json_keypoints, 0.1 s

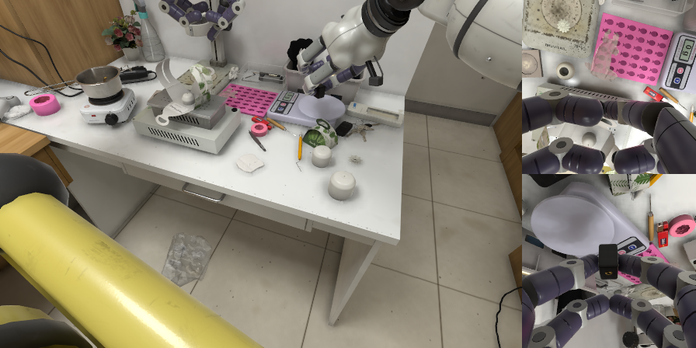R 848 295 905, 29 56 -78, -88 48 2, 19, tips 29 -22 234, 29 22 233, -29 11 230, -29 -11 230. L 759 580 999, 11 1 -99, 38 -93 3, 0, tips 0 0 235, 29 -18 173, -29 -18 173, -29 18 173. Camera 153 43 1258, 60 37 -71, 53 -85 0
{"right": {"points": [813.3, 227.5, 997.8, 864.5, 285.5, 904.1, 830.6, 304.1, 905.0], "thumb": [29.5, -22.2, 233.7], "index": [29.5, 22.0, 233.3], "middle": [-29.5, 11.2, 229.8], "ring": [-29.5, -11.2, 229.8]}, "left": {"points": [746.3, 578.5, 1118.5, 762.7, 570.6, 999.5, 755.2, 589.2, 998.9], "thumb": [-0.1, 0.0, 234.8], "index": [29.5, -18.2, 173.2], "middle": [-29.5, -17.9, 173.2], "ring": [-29.5, 17.9, 173.1]}}

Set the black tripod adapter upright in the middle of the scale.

{"right": {"points": [852.3, 230.2, 971.8, 900.9, 291.4, 879.9, 880.3, 303.3, 880.0], "thumb": [29.5, -12.6, 230.2], "index": [29.5, 8.1, 228.2], "middle": [-29.5, 8.0, 228.3], "ring": [-29.5, -8.0, 228.3]}, "left": {"points": [746.1, 578.9, 1118.4, 762.6, 570.8, 999.4, 755.0, 589.3, 998.7], "thumb": [-0.3, 0.0, 235.2], "index": [29.5, -18.3, 173.4], "middle": [-29.5, -18.5, 173.2], "ring": [-29.5, 18.5, 173.1]}}
